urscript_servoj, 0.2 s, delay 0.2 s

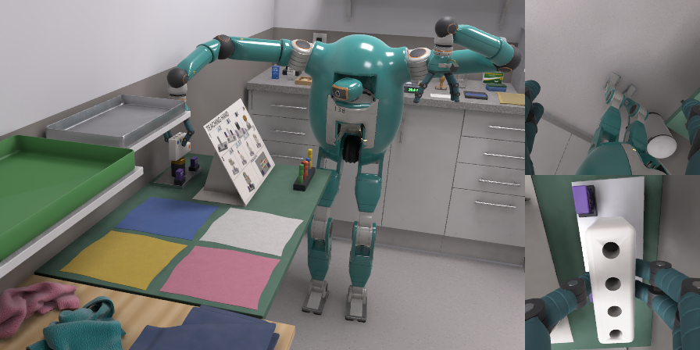R joints 83 85 -90 61 -70 73 -97, 483 -591 144, 0 -1 -100, -3 -100 1, 26, tips 0 -21 145, 12 22 146, -12 22 146. L joints 80 88 -34 123 -66 109 0, 340 296 353, 0 0 -100, 50 -87 0, 126, tips 0 75 145, 12 -74 147, -12 -74 147. Torso joints 469. Base. Camera 2300 161 776, -91 -22 -36, -24 97 3
servoj([1.4550, 1.4784, -1.5789, 1.0602, -1.2300, 1.2778, -1.6945]) # right
rq_move(203) # right
set_thumb([0.000, -0.021, 0.145]) # right
set_index([0.012, 0.022, 0.146]) # right
set_middle([-0.012, 0.022, 0.146]) # right
servoj([1.3889, 1.5388, -0.5908, 2.1409, -1.1464, 1.9064, 0.0072]) # left
rq_move(0) # left
set_thumb([0.000, 0.075, 0.145]) # left
set_index([0.012, -0.074, 0.147]) # left
set_middle([-0.012, -0.074, 0.147]) # left
set_torso([0.469])
set_base([0.000, 0.000, 0.0000])

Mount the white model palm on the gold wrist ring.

servoj([1.4375, 1.4647, -1.5783, 1.0426, -1.2248, 1.2659, -1.7043]) # right
rq_move(233) # right
set_thumb([0.000, 0.006, 0.132]) # right
set_index([0.012, -0.001, 0.137]) # right
set_middle([-0.012, -0.003, 0.136]) # right
servoj([1.3910, 1.5352, -0.5923, 2.1397, -1.1475, 1.9082, 0.0093]) # left
set_base([0.000, 0.000, -0.0001])
